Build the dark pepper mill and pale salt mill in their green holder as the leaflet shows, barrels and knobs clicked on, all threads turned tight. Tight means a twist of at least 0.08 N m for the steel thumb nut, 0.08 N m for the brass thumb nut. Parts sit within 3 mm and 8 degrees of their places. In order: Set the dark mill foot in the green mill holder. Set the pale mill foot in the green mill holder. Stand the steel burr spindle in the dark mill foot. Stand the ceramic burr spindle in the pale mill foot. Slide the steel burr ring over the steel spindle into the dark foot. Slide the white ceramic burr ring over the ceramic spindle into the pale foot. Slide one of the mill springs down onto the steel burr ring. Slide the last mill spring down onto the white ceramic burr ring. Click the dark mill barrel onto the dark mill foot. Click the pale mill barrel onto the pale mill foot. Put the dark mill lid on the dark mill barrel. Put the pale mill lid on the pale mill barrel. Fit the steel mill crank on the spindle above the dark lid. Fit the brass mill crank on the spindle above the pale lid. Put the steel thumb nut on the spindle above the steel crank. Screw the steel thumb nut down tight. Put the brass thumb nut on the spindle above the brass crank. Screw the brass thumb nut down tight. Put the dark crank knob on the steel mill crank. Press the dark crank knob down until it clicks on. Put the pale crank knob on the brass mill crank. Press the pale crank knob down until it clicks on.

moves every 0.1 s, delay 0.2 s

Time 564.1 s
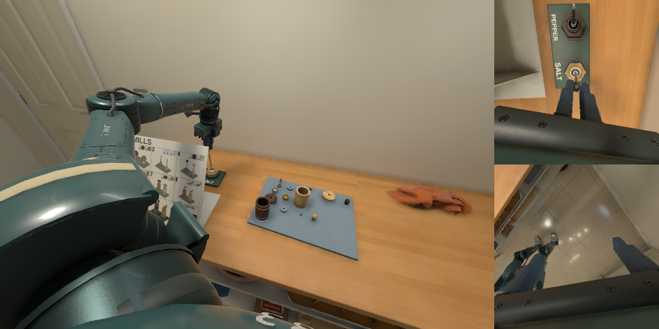C537 R657553188500600500568500427110e589493220 L458605411487599508553500585011e428541342 E547537

L500514500
L500517500
L500524500
L501531500
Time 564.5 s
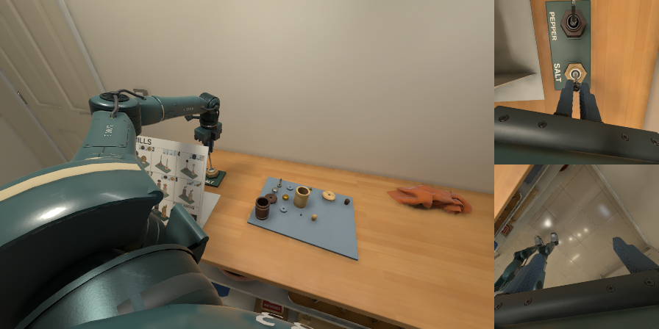C537 R657553188500600500568500427110e589493220 L458609411487599508553500585011e428541342 E547537

L500533500
L500531500
L500523500
L501515500
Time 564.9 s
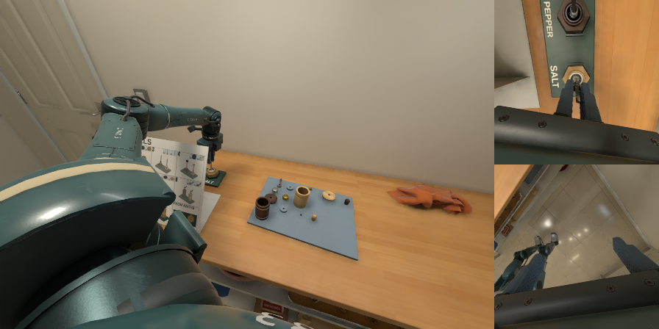C537 R657553188500600500568500427110e589493220 L458622411486599508552500585011e431544343 E547537

L500510500
L500509501
hold
hold
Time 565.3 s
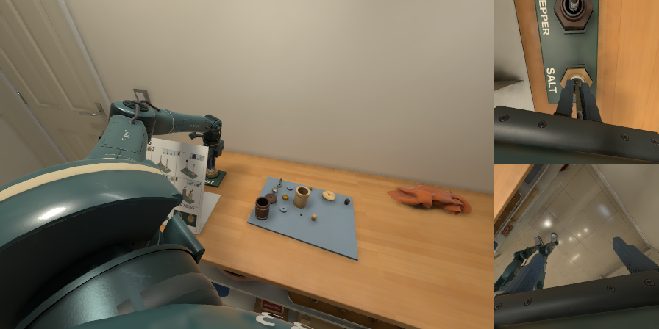C537 R657553188500600500568500427110e589493220 L458629411487599508552500585011e433546344 E547537

hold
L500500499
hold
L500500500500500500514
hold
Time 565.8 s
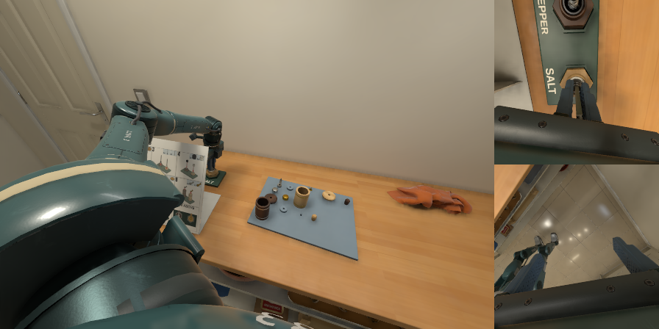C537 R657553188500600500568500427110e589493220 L458630411487599508552500585011e434547345 E547537

hold
L500500500
L500499500
L500492500
L502485498500501500540
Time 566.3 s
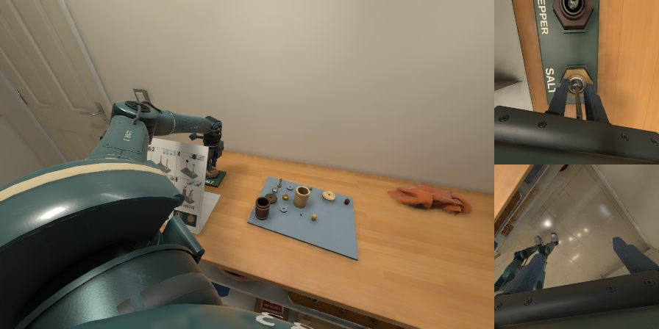C537 R657553188500600500568500427110e589493220 L458630411487599508552500585025e434547345 E547537

L513483487500504500540
L524485475500507500537
L532489467500509500500
L535492463500510500500
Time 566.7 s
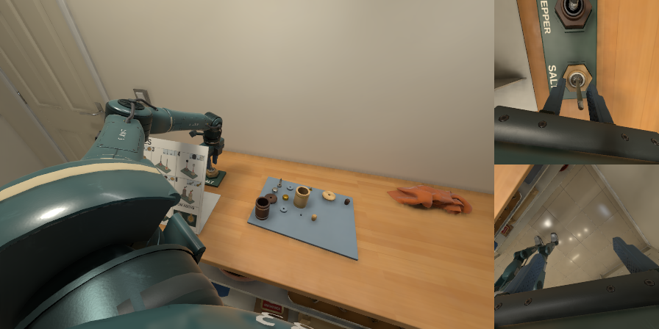C537 R657553188500600500568500427110e589493219 L460625409487599509555500584039e431545343 E547537

L538494461500510500500e496496497
L539494461500510499500e500494499
L538494460499511499500
L537493460499511500500
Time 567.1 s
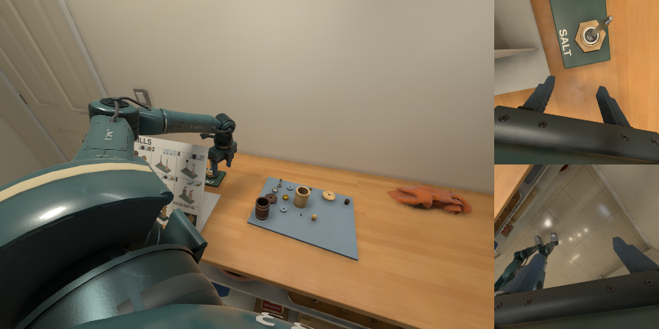C537 R657553188500600500568500427110e589493220 L475621394488599511566499575067e427544341 E547537

L538493461500510500500
L538494461500510500500
L538494461499511500500
L537494461499511500500e524492509
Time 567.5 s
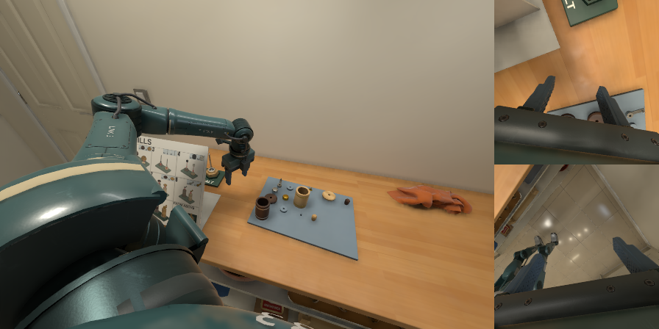C537 R657553188500600500568500427110e589493220 L491618377490599513577499564067e429542343 E547537

L536496463500510500500e526490509
L532499467500508499500
L520507478500505500500
L509513490499503500500
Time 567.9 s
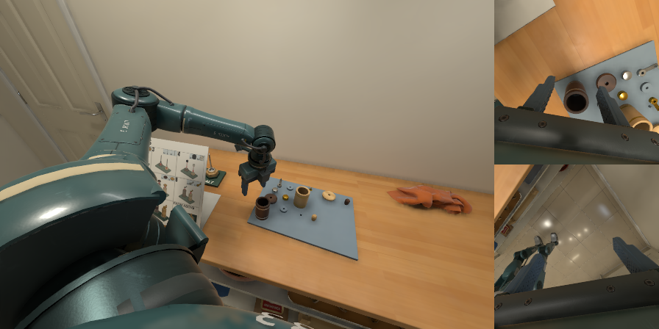C537 R657553188500600500568500427110e589493220 L506615360492599515586499551067e439539346 E547537

L503511497
hold
L500500500
hold
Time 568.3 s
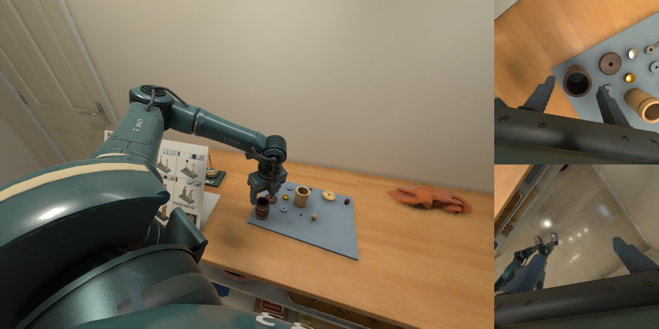C537 R657553188500600500568500427110e589493219 L512619354493599515588500547067e445539348 E547537

L500501501
L500505501
L500511501
L500518501
L500522501
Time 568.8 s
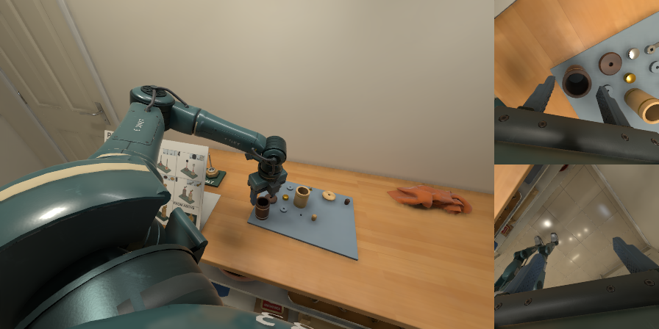C537 R657553188500600500568500427110e589493220 L512620354493599515588499547067e446540348 E547537

L500519500
L500514500
L500508500
L500504500
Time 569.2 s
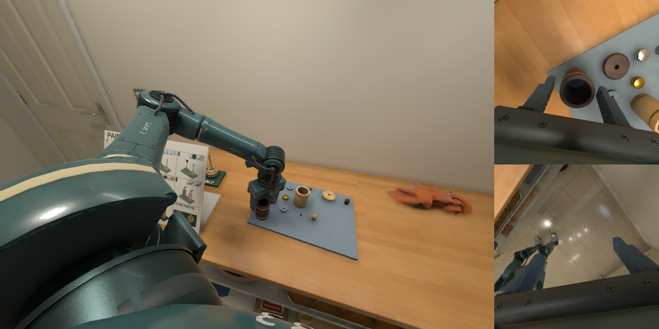C537 R657553188500600500568500427110e589493219 L512628355493599514588500547067e448543349 E547537

hold
hold
L500500500500500500475
hold
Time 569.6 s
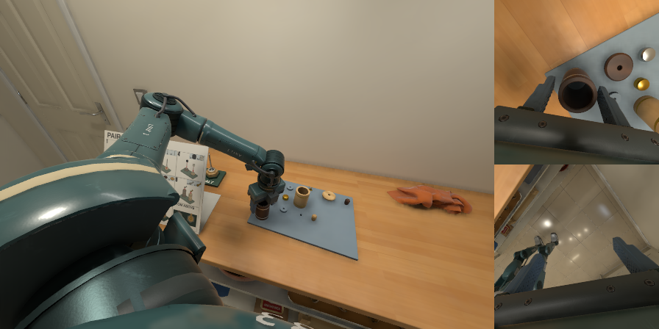C537 R657553188500600500568500427110e589493220 L512630355493599515588500547067e448543349 E547537

hold
hold
hold
hold
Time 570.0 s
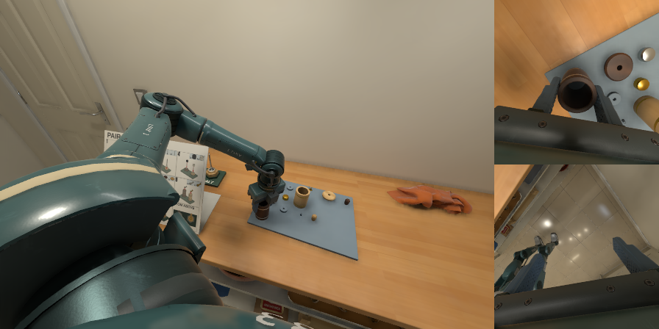C537 R657553188500600500568500427110e589493220 L512630355493599515588499547050e448543349 E547537

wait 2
L500492500
L500483500e498490499
L500469500e492487498
L500458500e491486497
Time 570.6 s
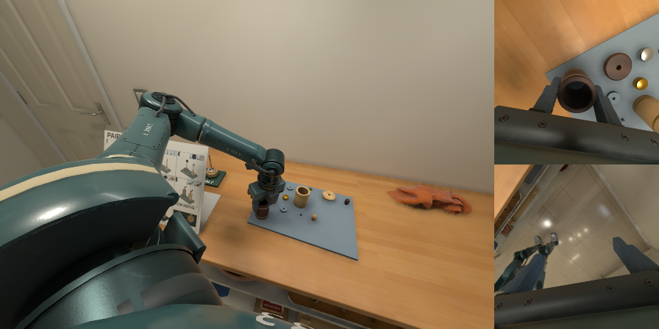C537 R657553188500600500568500427110e589493219 L512628355493599515588499547050e448543349 E547537

L500450501
L499447502
L494447505
L489449508
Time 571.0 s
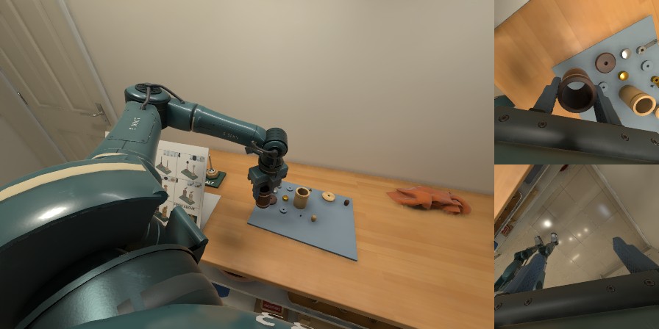C537 R657554188500600500568500427110e589493220 L512611355493599515588499547050e444538348 E547537

L481454514
L473460521500499501500
L466469526
L462477529
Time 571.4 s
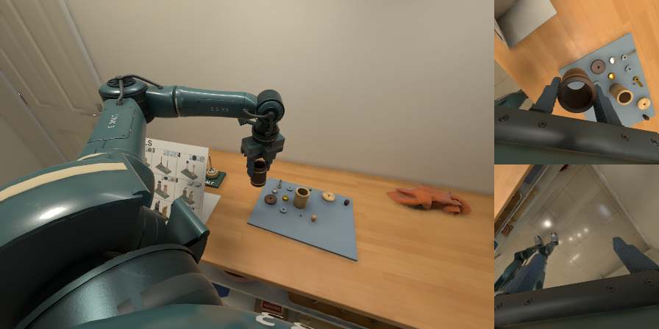C537 R657554188500600500568500427110e589493220 L504588361493599514588500547050e433535344 E547537

L459482530
L458485531
L458487532
L458487532
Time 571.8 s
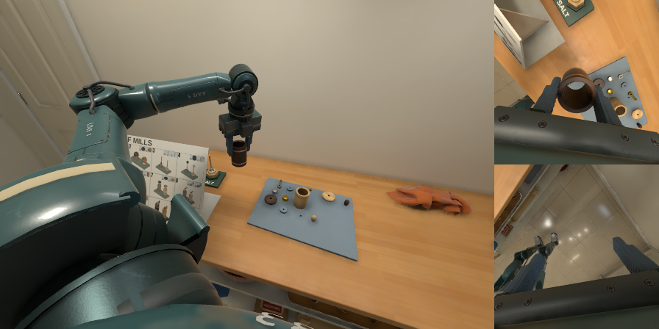C537 R657554188500600500568500427110e589493220 L489580372493599514588500547050e425538340 E547537

L458486532
L458486531
L458487531
L458486531
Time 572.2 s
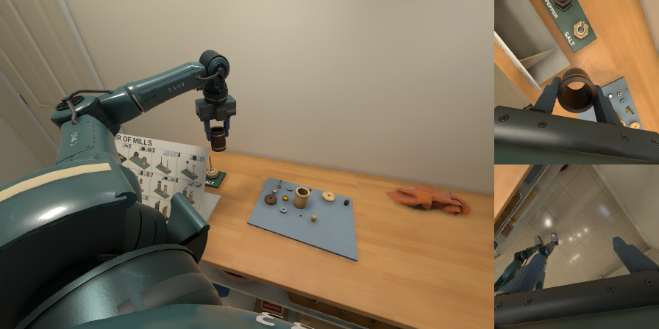C537 R657554188500600500568500427110e589493220 L472575385493599514588500547050e417541335 E547537

L458486531
L458486532
L457488532
L458493532
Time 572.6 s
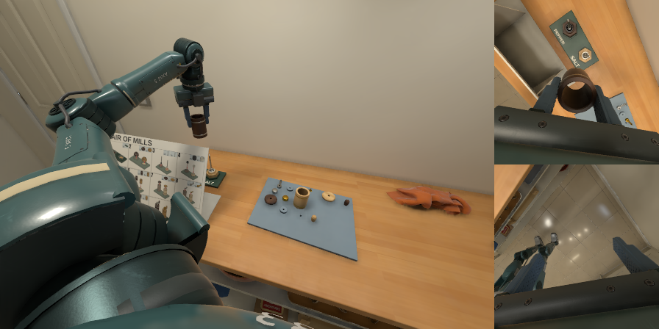C537 R657554188500600500568500427110e589493220 L451568400493599514588499547050e416542334 E547537

L460505531501500501500
L464519528
L474536520
L485546512
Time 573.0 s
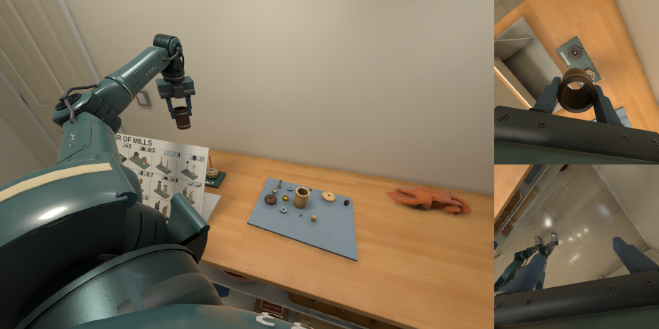C537 R657554188500600500568500427110e589493220 L434570413493599514588500547050e419540336 E547537

L493550505
L498546502
L500536500500500500500
L501523500
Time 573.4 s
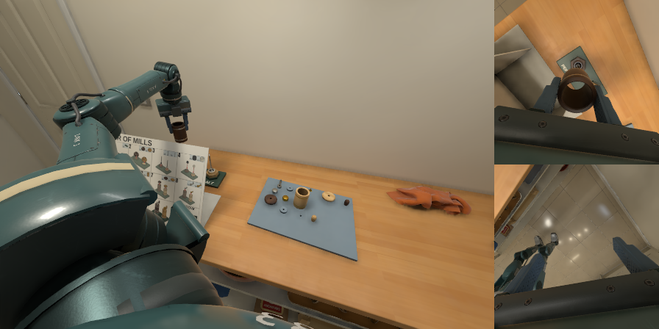C537 R657554188500600500568500427110e589493220 L430590416492599514588500547050e417544335 E547537

L501511500
hold
hold
hold
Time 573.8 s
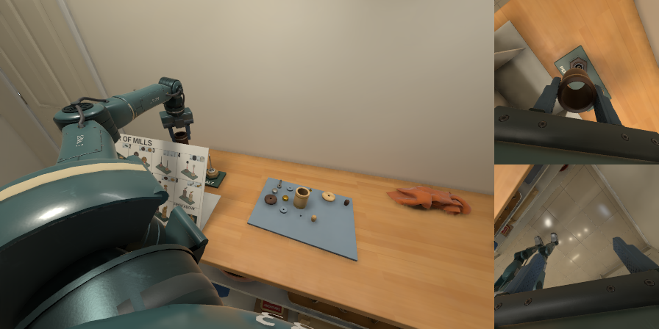C537 R657554188500600500568500427110e589493220 L430597416492599514588500547050e417544335 E547537

hold
Re499505499 L501502503e503506502
L501505506
L501507508
L502506508500500499500
L501511504
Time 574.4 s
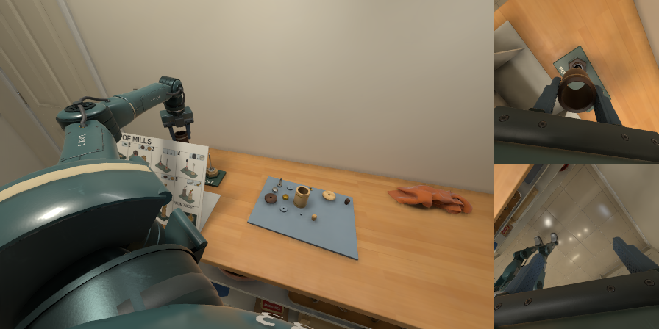C537 R657552188500600500568500427110e588493219 L431596418493599514588500547050e419544337 E547537

L500517501
L499529500
L499538500
L500540500
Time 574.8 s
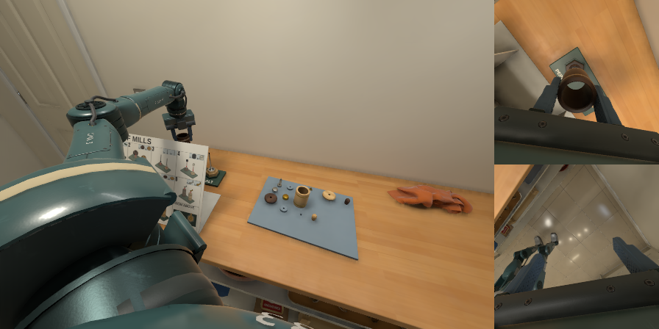C537 R657552188500600500568500427110e588493220 L431601419493599514588499547050e420545338 E547537

L500536500
L500526500
L500517500
L501512500
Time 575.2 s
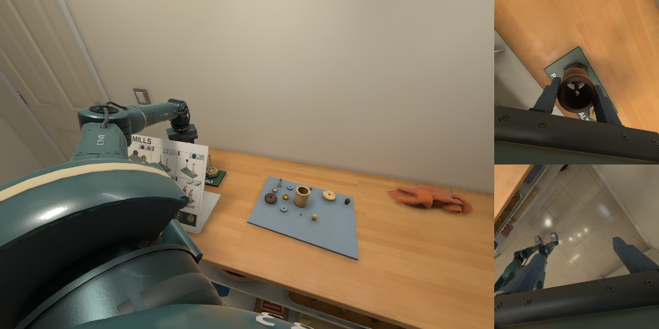C537 R657552188500600500568500427110e589493219 L431618419493599514588499547050e423548339 E547537

L500511500
L499511499
L499514499
L499513499
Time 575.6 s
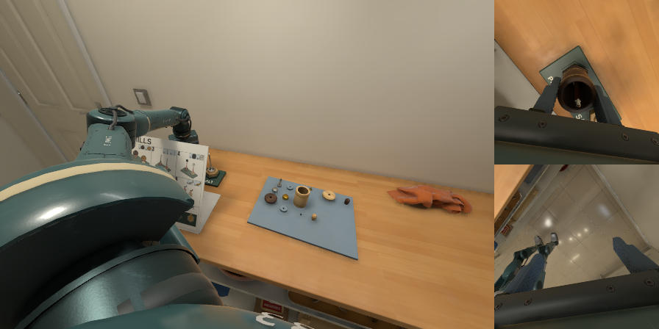C537 R657552188500600500568500427110e588493220 L431622420494599515588499548050e424549340 E547537

hold
hold
L499506499
L499502500
L499499500500500501500
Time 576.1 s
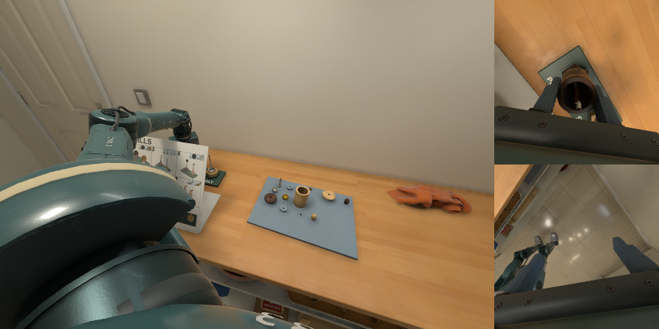C537 R656553188500600500568500427110e588493220 L431624420494599515588498548050e424549341 E547537

L499496500
hold
L500496500500500500500
hold
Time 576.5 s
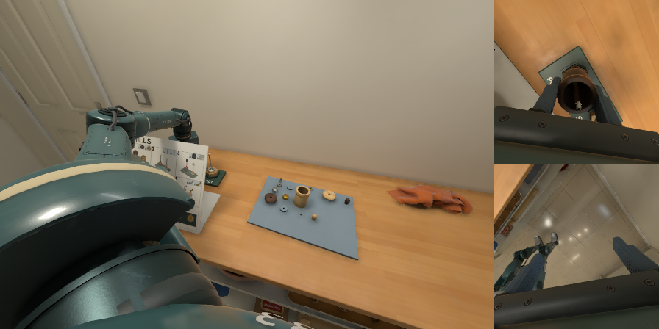C537 R657552188500600500568500427110e589493219 L431623419493599515588499548050e424549339 E547537

L500499500
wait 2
L500502500
L500503500
hold
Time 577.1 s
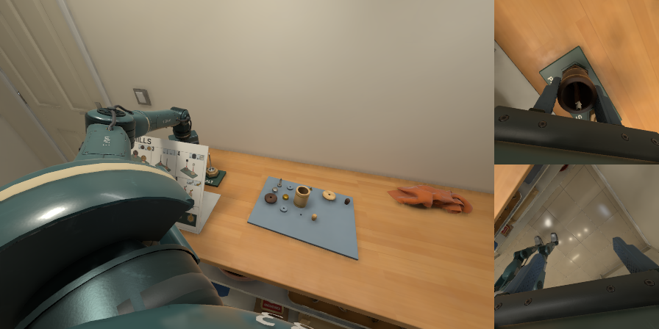C537 R657552188500600500568500427110e588493219 L431622419493599515588499548050e423549339 E547537

L500500500500500500517
hold
hold
L500500500
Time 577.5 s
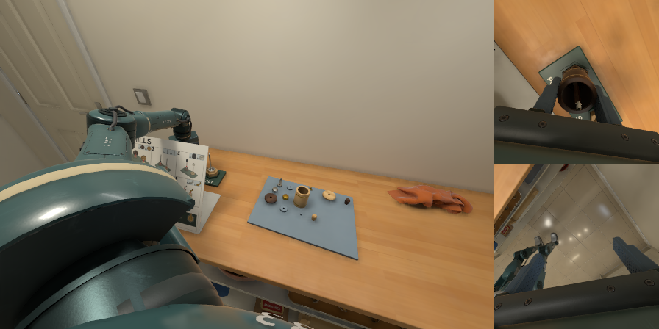C537 R657552188500600500568500427110e589493219 L431623419493599515588499548050e424549340 E547537

L500499500
L500493500
L500483500
L500469500
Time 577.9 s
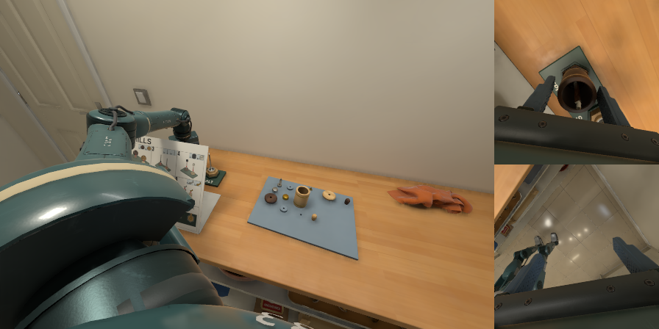C537 R657552188500600500568500427110e589493219 L431623419493599515588499548067e424549340 E547537

L502457500
L505451498500501500500
L512451495499502500500
L525459490499504500500
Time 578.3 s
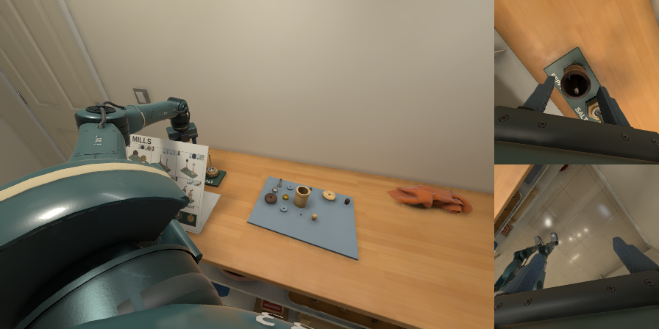C537 R657552188500600500568500427110e589493219 L431611419493599515588499548067e421546338 E547537

L538471484498507499500
L547488481498509499500
L550501479498509499500
Re499500500 L551510478498510499500e505497503
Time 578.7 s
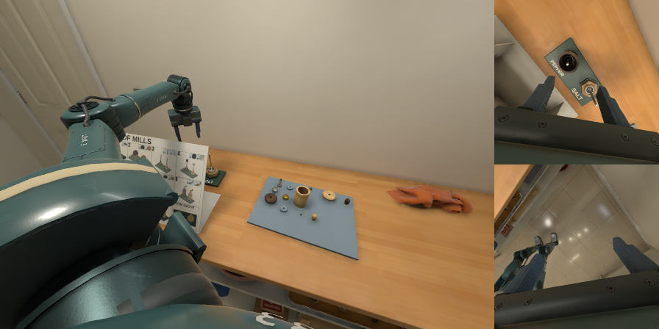C537 R657552188500600500568500427110e589493220 L441593415495599514591499542067e419544337 E547537

L550513479498510499500
L550513479498509499500
L550514478497509499500
L551513479497510499500
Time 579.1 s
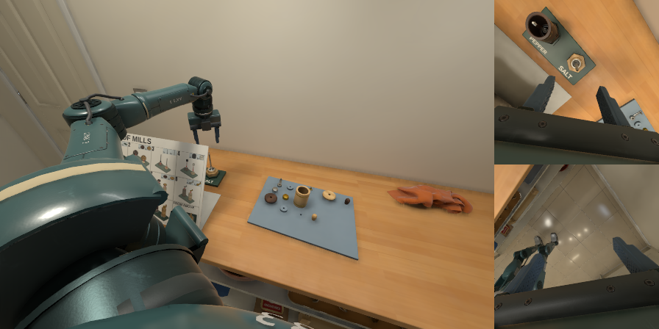C537 R657552188500600500568500427110e588493219 L462595406497599513596499528067e420543338 E547537

L550513479498510499500
L549513479498509499500
L549513479498509499500
L550513479498510500500e530497512
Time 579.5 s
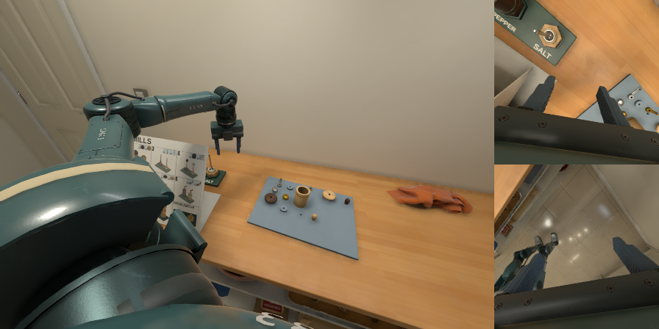C537 R657552188500600500568500427110e588493219 L483601397499600510599499515067e427543342 E547537

L550513478498510500500
L550512479498509499500
L549513479497509499500
L549513479498509500500
